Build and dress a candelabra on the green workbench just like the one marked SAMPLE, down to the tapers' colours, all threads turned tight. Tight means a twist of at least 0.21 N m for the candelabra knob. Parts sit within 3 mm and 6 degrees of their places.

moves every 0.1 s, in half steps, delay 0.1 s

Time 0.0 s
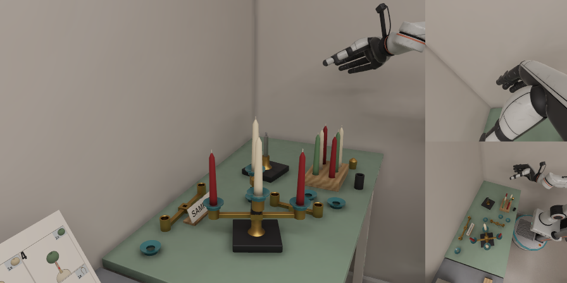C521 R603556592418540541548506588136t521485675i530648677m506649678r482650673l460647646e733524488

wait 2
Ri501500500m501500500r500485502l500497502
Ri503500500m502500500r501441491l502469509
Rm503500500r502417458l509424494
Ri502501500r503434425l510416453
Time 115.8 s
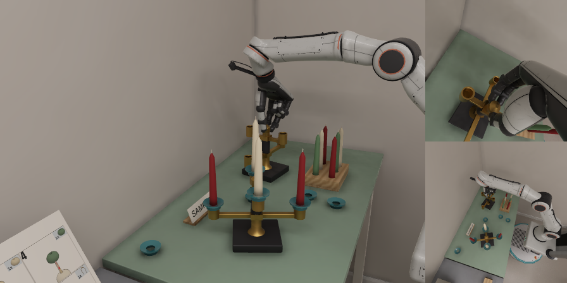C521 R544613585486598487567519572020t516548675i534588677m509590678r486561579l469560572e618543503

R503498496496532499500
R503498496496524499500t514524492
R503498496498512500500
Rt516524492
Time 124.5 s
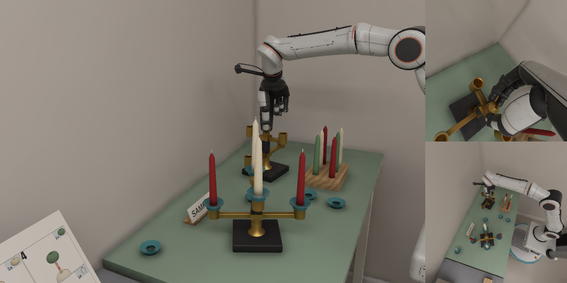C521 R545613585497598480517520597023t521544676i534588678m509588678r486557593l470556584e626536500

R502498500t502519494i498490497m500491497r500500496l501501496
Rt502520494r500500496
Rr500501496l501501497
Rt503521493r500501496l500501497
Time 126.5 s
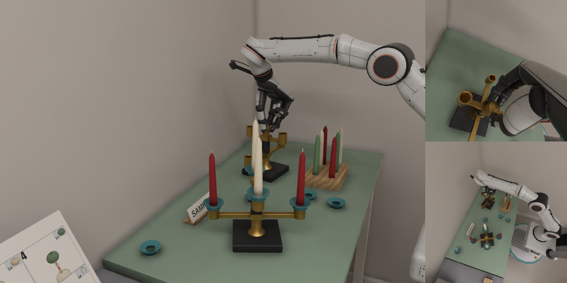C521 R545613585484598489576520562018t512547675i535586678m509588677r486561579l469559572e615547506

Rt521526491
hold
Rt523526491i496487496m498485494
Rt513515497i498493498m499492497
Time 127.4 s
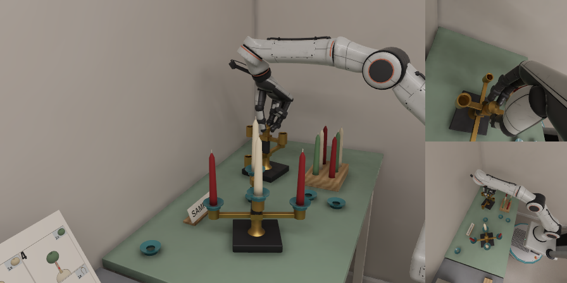C521 R545613585484598489580519557022t511546675i536588678m510590678r486561579l469559572e614550507

Rt504493500i499506499m500507499r500499502l500499502
Rt506494501i499507499m500505500r500499505l501497508
Rt506495501i499505500m500502500r500498505l500499506
Rt505498501i499501501r500497509l500499503
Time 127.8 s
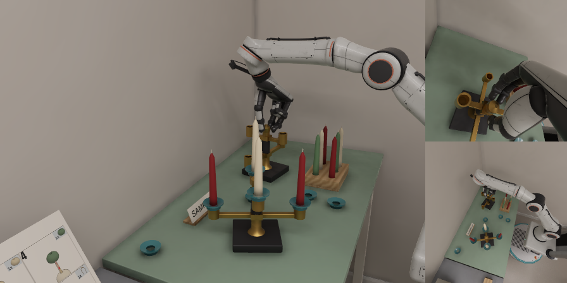C521 R545613585484598489580519557034t516540676i534594677m510596677r486560582l469557575e614550507

Rr500499505l500500502
Rt502500500r500501505l501500502
Rm499500500r500500503l501500502
Rl500500502
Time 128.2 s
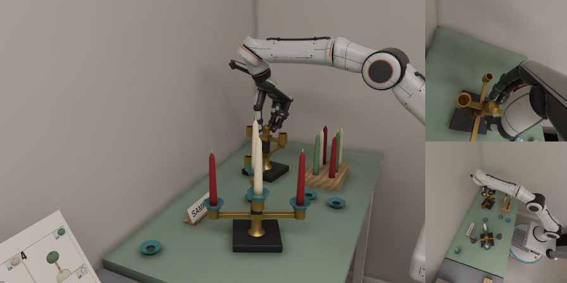C521 R545613585484598489580519557036t521538677i534595678m510595678r486558590l469557580e614550507

Rr500499502l500500502
R502488500r500499502l500500502
R502466500
R504446501502496502500t500495500i500505499m500505500l501499501
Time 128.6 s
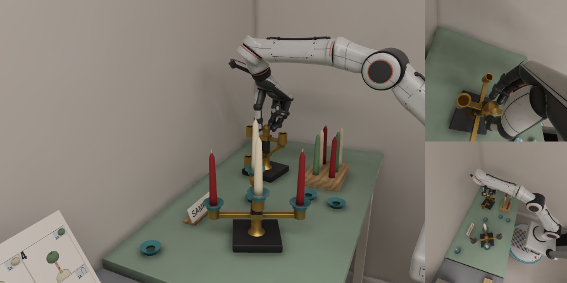C521 R545611585484598489580519557036t521538676i534595678m509596678r486557594l469557583e613550507

R506432503504484501500l501499501
R513434508508472501500i500504500l501499501
R518452515512466504500
R525472522511466506500
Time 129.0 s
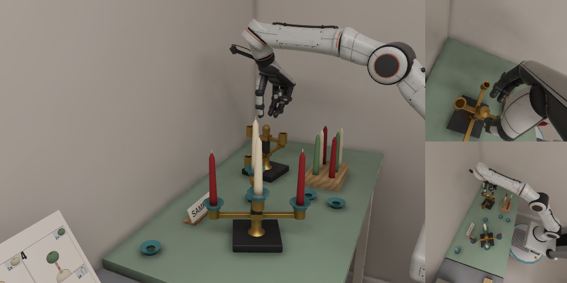C521 R546598586485598491571517569046t521533676i534600678m509600678r486557594l470556584e616546505

R531490527513464506500
R531502527513464508500
R531506525513464508500
R531508525511466508500
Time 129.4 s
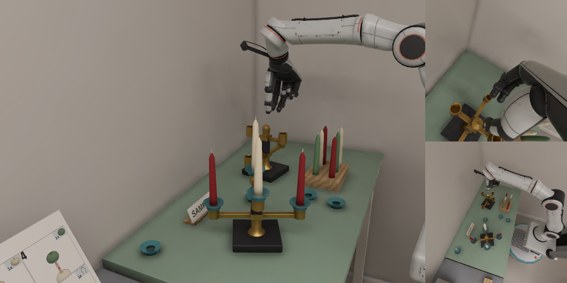C521 R552597592483598494548513587046t521533676i534600678m509600678r486557594l470555584e628534499

R529512522511466510500
R531516525511464510500
R531518525509464509500
R531520525508464511500
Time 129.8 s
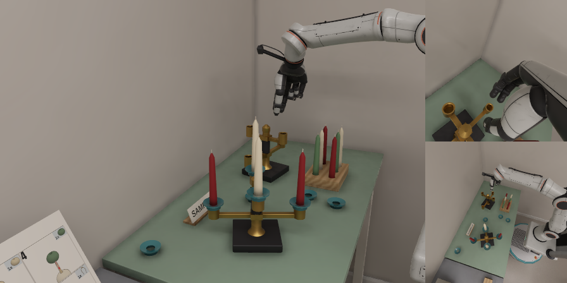C521 R557600598479598496522509597046t521533676i534600678m509600678r486557594l470555584e640527494

R533524525508464511500
R533528525506466511500
R533532527506466513500
R531536527506466513500
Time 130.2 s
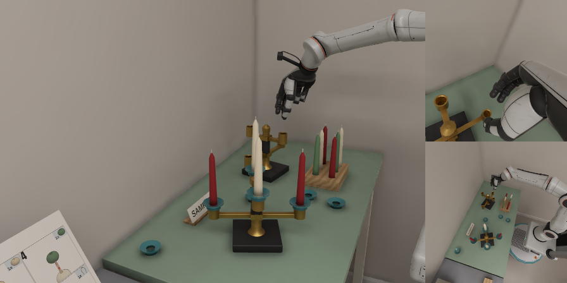C521 R563606603474596494494505600046t521533676i534600678m509600678r486557594l470555584e647525493

R527538524505468511500
R521542519505470511500
R514552516505472511500
R506556511503474510500
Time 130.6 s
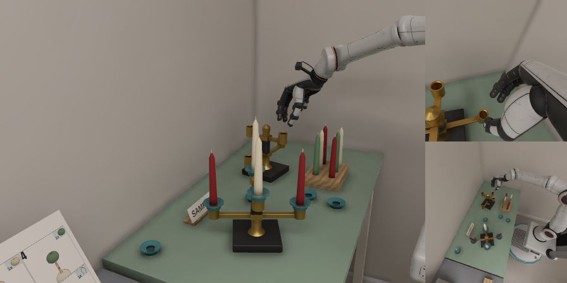C521 R567614608469595490470500595046t521533676i533600678m509600678r486557594l470555584e650525497

R499552506501478510500
R496540501501486508500
R496524497
R499508496500498502500
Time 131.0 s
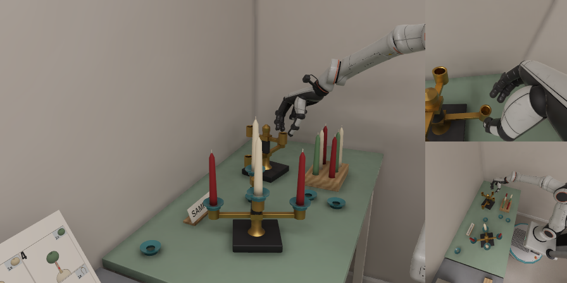C521 R567624609466593486456497590046t521533676i533600678m509600678r486557594l470555584e650529504

hold
hold
hold
hold
R494516497
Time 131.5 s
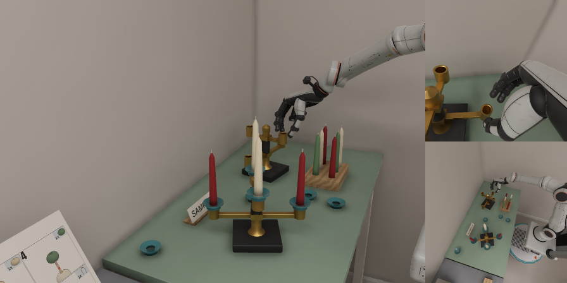C521 R566625609466593486456497590046t521533676i534600678m509600678r486557594l470555584e649529505

R489532494t500503500i500497500m500498500
R485538492t500506500i500495500m500496500
R489528492i500495500m500496500
R495518495t500504500i500495500m500496500
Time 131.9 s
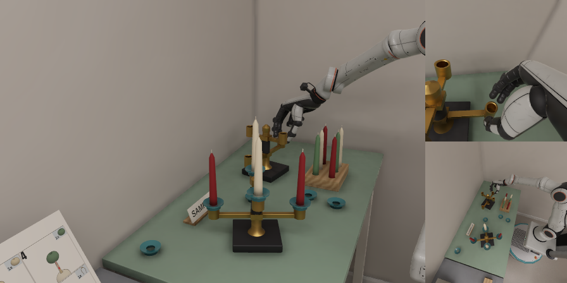C521 R564631608466593486455497589038t521537676i534597678m509598678r486557594l470555584e648530506

Rt500503500i500495500m500496500
R502498500t500503500i500495500m500496500
Rt500504500i500495500m500496500
Rt500504500i500495500m500496500
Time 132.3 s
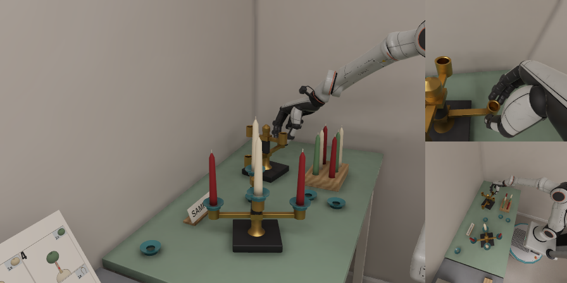C521 R563633608466593486456497590029t521541677i534590678m509592678r486557594l470555584e647531507

Rt501500500i500500499m500496500
Rt500499500i500501500m500496501
R503498494500502500500m500496500
R507498493500506500500t500505499i500498500m500499499r500500499
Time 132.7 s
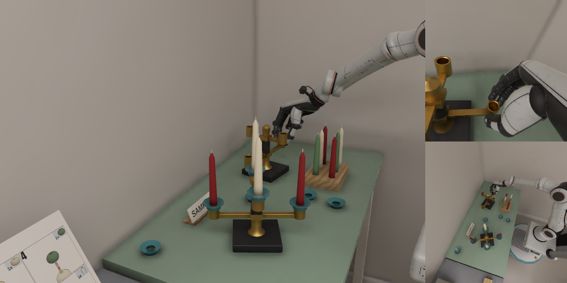C521 R563633608466593486456497590026t521541677i534590678m509588679r486557594l470555584e647531507

R507498491500508500500t501513497i499493498m500495497r500500496l500501497
R507498491500508500500t502520495i498489497m500491496l501500496
R505498493t502523493i498486496m500488495r500500496l501501496
Rt503524492i497484495m499486494r500500496l501501496
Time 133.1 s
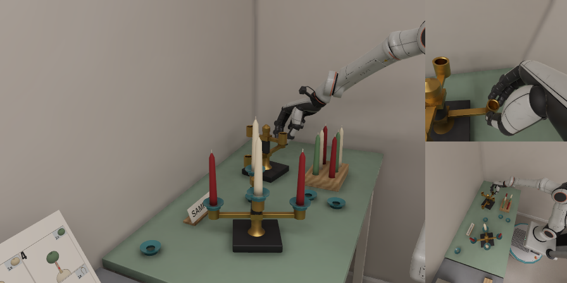C521 R564633607465593488461497592021t521547676i534591679m509589678r486557590l470556581e648530505

Rr500500496
Ri497483494r500501496l500501497
Rt502517494i498487496m500490496
Rt501506498i499496499m500497499r500500501l500500501
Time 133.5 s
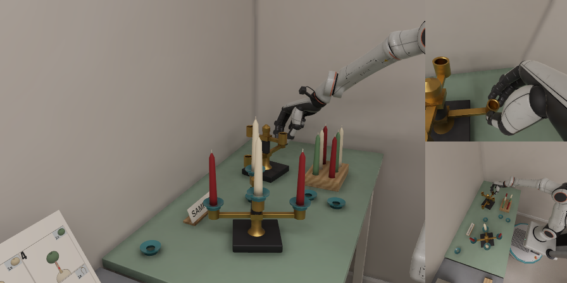C521 R564633607465593488461497592020t521548676i534591679m508588678r487557585l470558577e648529505

R502496498t500499500i500501500m500501500
Rt500499500i500501500m500501500
Rt500498500i500501500m500502500r500500501
R500498498t500498500i499501500m500502500
Rt500494500i499504499m500505499r500500501l501499501
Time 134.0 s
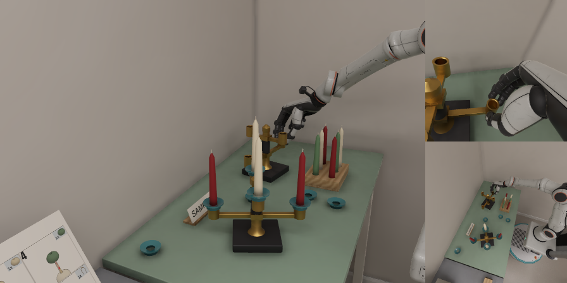C521 R565633607465593488461497592026t521546676i535595679m508591678r487557587l470557578e648529505

Rt500491501i499506499m501507500r500500503l500500502
Rt500492501i500504499m501505500r499500503l500499502
Ri500501500r499500503l500500502
R500498500t500506500i500495500m500495500r499500504l500499505
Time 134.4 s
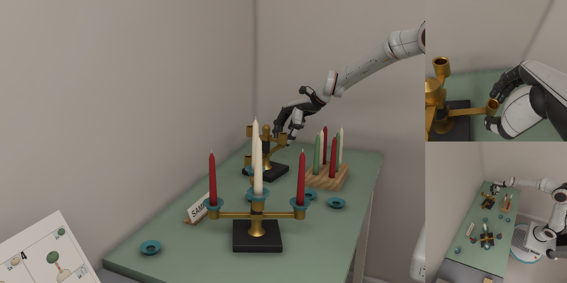C521 R564633607465593488461497592041t521537677i534600678m509598678r486557590l470556580e648530505

R498496502t500506500m500495500
Rt500505500i500495500m500495500
R498498500t500504500i500495500m500495500
R500500498t500504500i500495500m500495500l501500500
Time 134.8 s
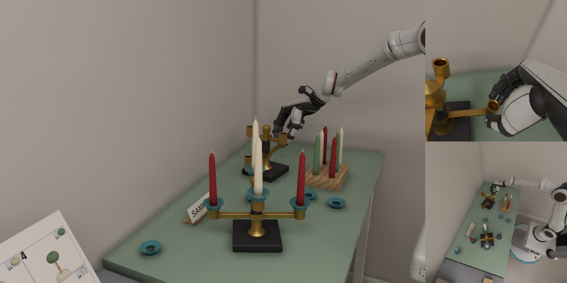C521 R564633607465593488461497592029t521542677i534594678m509592678r486557594l469556585e647530505

Rt500504500i500495500m500495500
Rt500502499i500499499m500499499
Rt501513496i499494498m500494497r500501497l500500498
Rt502523492i498489496m500489495r500500496l501500496
Rt503527491i498486496m499486495r500500496l501501496
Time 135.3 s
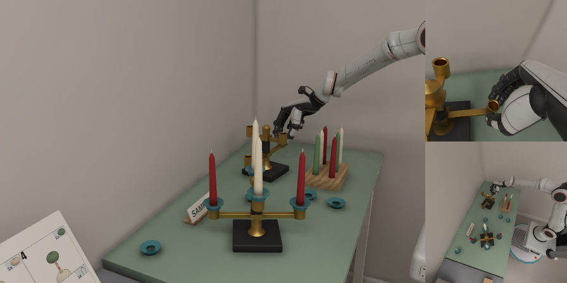C521 R564633607465593488461497592023t521546676i534591678m509589678r486557592l469556583e647530505

R505498497500504500500r500500496l501501496
R507498493500508500500r500501496l501501496
R507498491500508500500m500488495r500501496
R507498491500506500500r500501496l500501497
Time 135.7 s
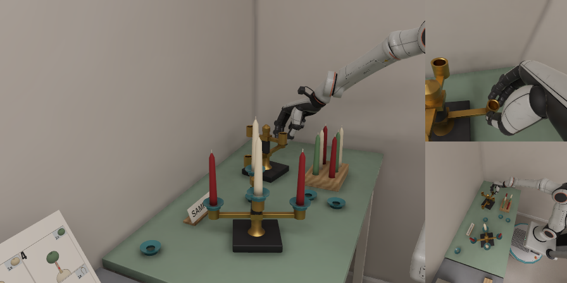C521 R564633607465593489464497593021t521547676i535591678m508588678r486557587l470557578e647529504

R507498493500506500500
R507498493i497485495r500501496l500501497
hold
Rt503523492i497484495m499486494r500501497l500501497
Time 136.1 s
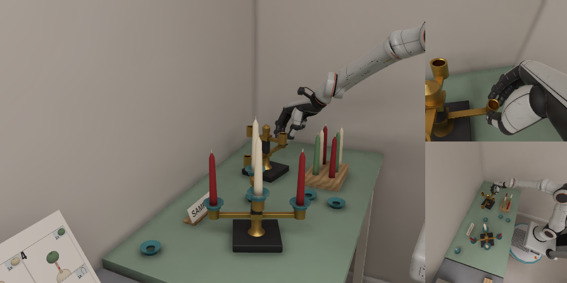C521 R565633606464593491467496594021t521548676i535592678m509589678r486558582l469558574e648528503

hold
Rr499502499
Rt502514496i498490498m500491497r500501500
R502496498t500502500i500498500m500499500r500500501l500500501
Rt500499500i500501500m500501500r500499501
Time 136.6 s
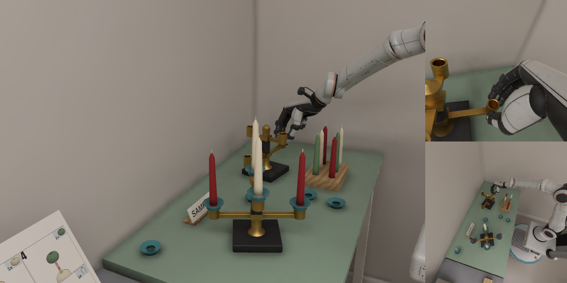C521 R565633606464593491467496594021t521548676i535593679m508590678r486560580l469559572e648528503

R502496498t500498500m500501500
R502498498t500498499i499501499m500501499
Rt500497500i499501499m500502499
Rt500491500i499506499m500507499r500499503l501498503
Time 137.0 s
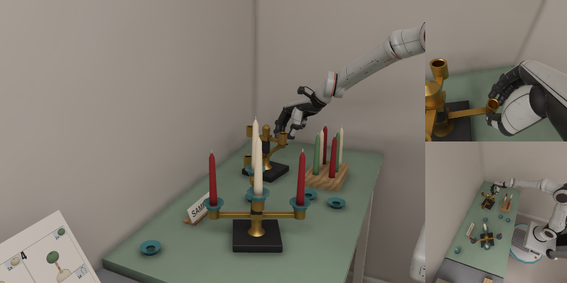C521 R565633606464593491467497594026t521546675i535595678m508592678r486559581l468559573e648528503

Rt500490501i499506500m501507500r500500505
Ri499504500m501504500r500499504l502496505
R502496500i500499500r499501506l502497505
R506482501t501498500i500497500r500500505l501498504
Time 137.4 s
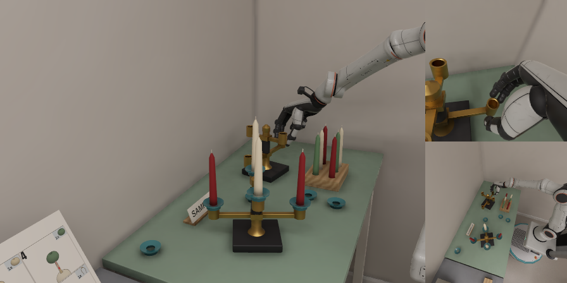C521 R565633606464593490467497594042t521536676i534601678m509599678r486558586l470555578e648528503

R512470502r500501505
R514466502r500500503l500500502
R512472500r500500502
R506482499r500499502l500501502
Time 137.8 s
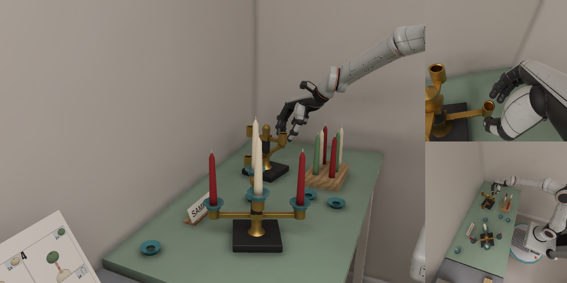C521 R567627607464593491467497594042t522535676i534598678m509599678r486558592l470554582e649527501

hold
Rl500501502
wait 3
Rt500499501i500502501m500499500
R500498498500502500500t499488502i498515503m499488495
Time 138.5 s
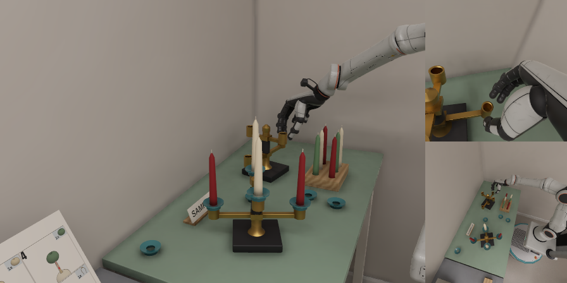C521 R567626607464593490467497594042t522535676i534598678m509599678r486557594l469555585e650527501

Rt500471503i496530503m498473470
Rt501463500i493536499m499466444
Rt501466496i491528496m501480443
Rt500478496i492519495m502494465
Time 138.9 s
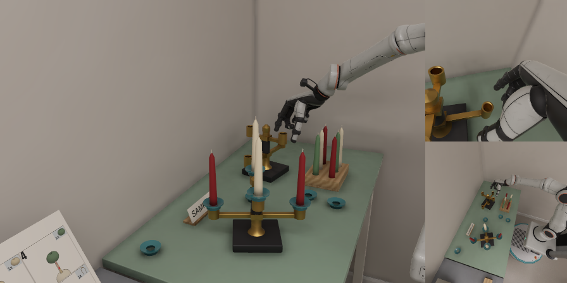C521 R567626607464593491468497595077t522500679i528635680m507563630r486557594l469555585e650527500

Rm501499486
Rm500500495
hold
hold
hold
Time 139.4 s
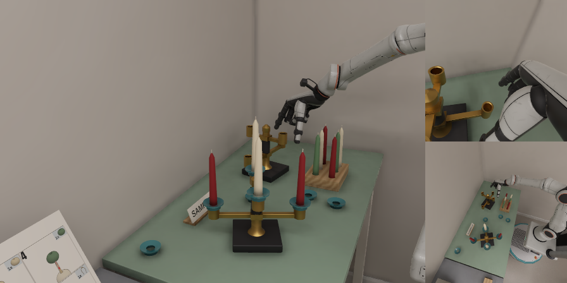C521 R567626607464593491468497595099t521484675i521648676m509562605r486557594l469555585e650527500

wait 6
R505490479498502500500t500510502i500488502
R511480455496506499500t500515502i500483502
R516460444494512497500t500514501i500485501
R519444440489516492500t500509500i500489500
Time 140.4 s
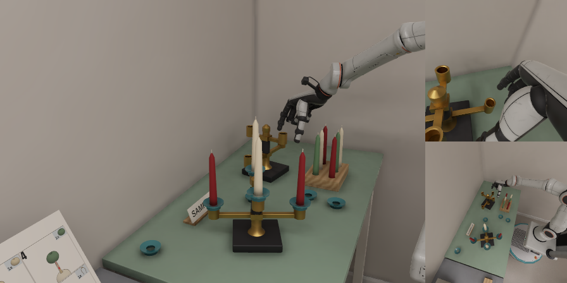C521 R568624601464593490471499596079t522497677i522633678m509562605r486557594l469555585e651525496

R523428439485520490500t500509499i500489500
R525418439483522490500t500509500i500489500
R527414435483524490500t500510500i500489500
R529418425483526492500t500511500i500491500
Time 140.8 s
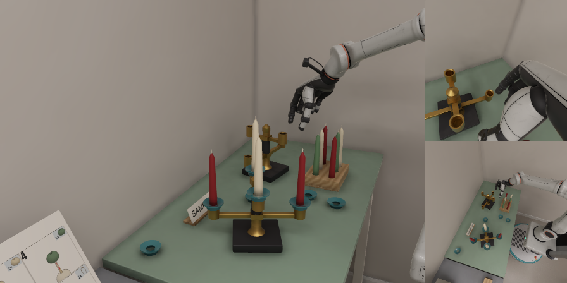C521 R573608588467593486487510599060t522509677i522619678m509562605r486557594l469555585e658520483

R526432415485528494500t500509500i500495500
R524448402487528494500t500499500
R523472394492528497500t500506499i500490499m500500498r500500498l501500498
R524490390498526498500t500502500i500499500m501500500r500499500l501500500
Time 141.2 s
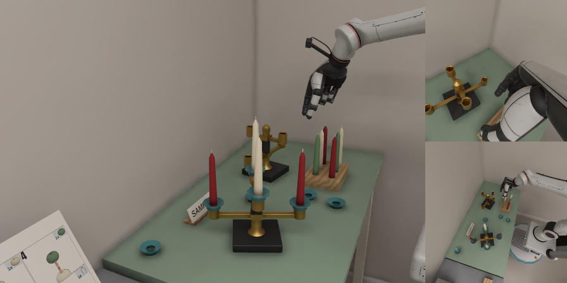C521 R579595568466593486509518598049t522516677i522612678m509562605r486557594l469555585e667518468

R524508388502524498500t500504500m500500501r500500501
R522524388506524499500l500500501
R520546392508524499500
R516562403512524500500
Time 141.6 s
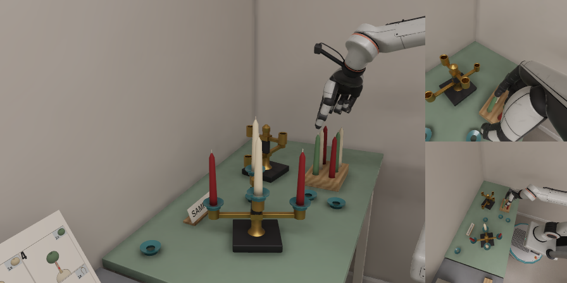C521 R584598545464593498529513595044t522521677i522611678m509562606r486557594l470555585e683520455

R507580422512522500500
R499596439510522499500
R487606462506520499500t500501500
R479612479504518499500
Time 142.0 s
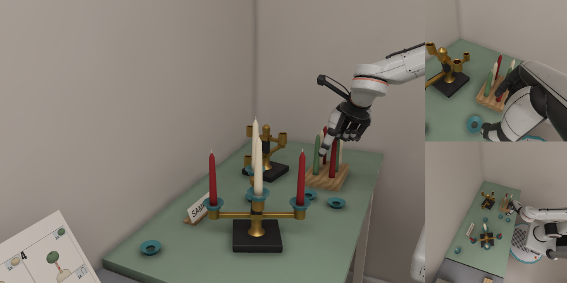C521 R585616530464592514545504589044t522521677i522611678m509562606r486557594l470555585e689521458

R475606494502516498500
R475594505500516500500
R478574509500512500500
R484552510500508500500
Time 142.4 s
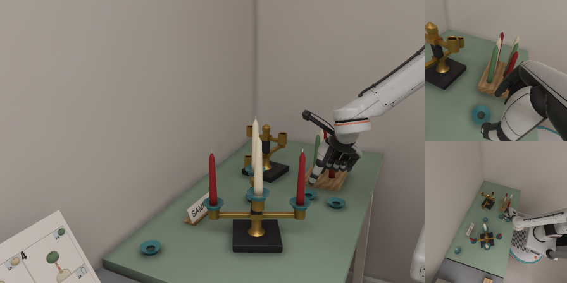C521 R579638530467592521556501583043t522522677i522611678m509562606r486557594l470555585e667518466

R493526505
hold
hold
R502498500
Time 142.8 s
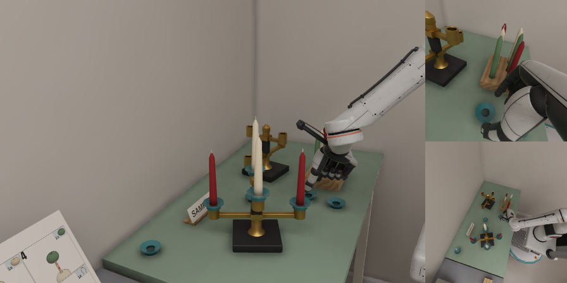C521 R577643531468592522558501581043t522522677i522611678m509562606r486557594l470555585e658518468

hold
hold
R500500502
hold
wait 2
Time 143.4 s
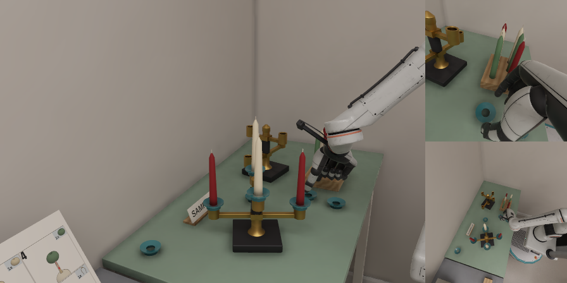C521 R577643531468592522558501581043t522522677i522611678m509562606r486557594l470555585e658518468

R499512504
R497528508500498502500
R495538509
R493536509500498500500t500504500i500497500
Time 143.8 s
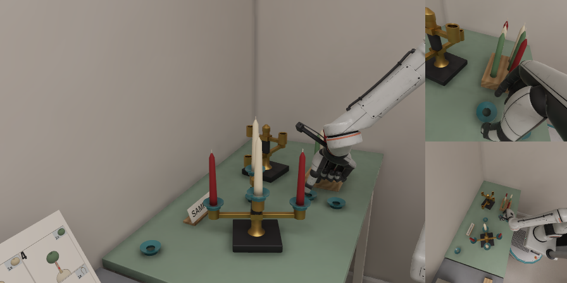C521 R577646532467592522558502582043t522522677i522611678m509562606r486557594l470555585e655519469

R491530507t500509500i500491500
R493522505t500512500i500488500
R497512504t500501500i500497500
R502504502t500504499i500496499m500500499r500500498l500500499
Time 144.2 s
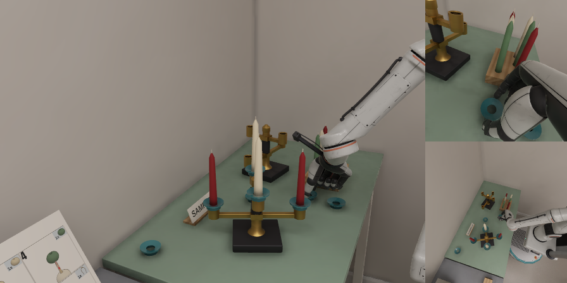C521 R575653534467592521557501582031t522530677i522603678m509562606r486557594l470555585e648520471

R502502500t500508498i500492498m500499495r500500496l501500496
Rt500511498i500491498r500500496l501501496
Ri501491499m500500495r500500496l501501496
Rm500500495r500500496l501501496
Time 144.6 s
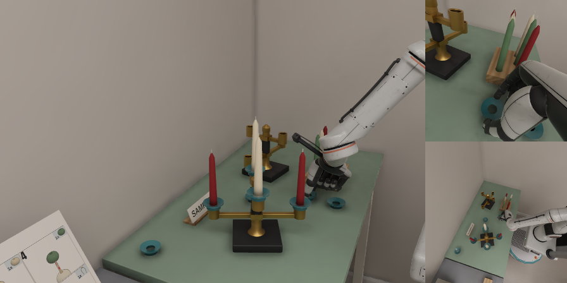C521 R575654534467592521557501582029t522531676i521602678m509561601r486557590l470556581e648520471

R502496500r500500496
R502478500m500500496r500501496l500501497
R502456502m500500496r500501496l500501497
R499430506500502500500m500500496r499501496l500501497
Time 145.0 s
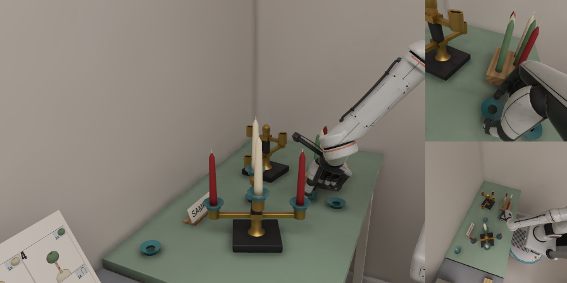C521 R575652534467592521557501582029t521531676i522602678m509561596r486557585l470557577e649520471

R496414514500504500500m500501496r499501496l500501497
R491404523500504500500
R489404533498506500500t501509499m500502498r500502498l500501498
R486406544498508502500
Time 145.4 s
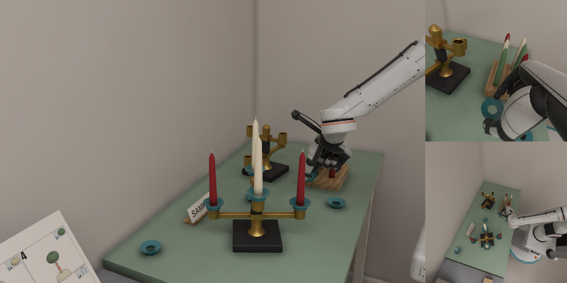C521 R574635536468592522559502581029t521531676i522602678m509562591r486558581l469559573e660518468

R482412554498508502500
R481420564500508500500m500501499r499502499
R480426572500510500500
R482432580500510500500
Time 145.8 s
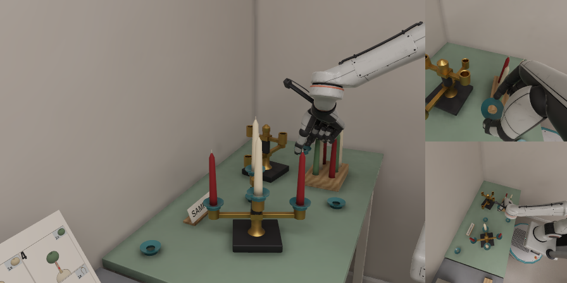C521 R570616547468592522563504577030t521531677i522602678m509564589r486560579l469559572e661518468

R486444585500510500500
R495460592500512502500
R504476600502512502500
R514496601504512501500
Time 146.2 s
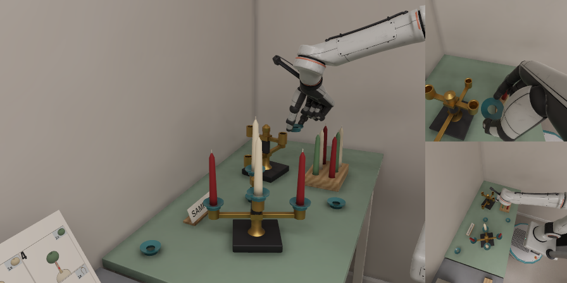C521 R568603566470593522569505572030t521531677i522602678m509564589r485561579l469559572e654519474

R520514598506512499500
R517534591508512499500
R510548582508512499500
R498560570506510499500
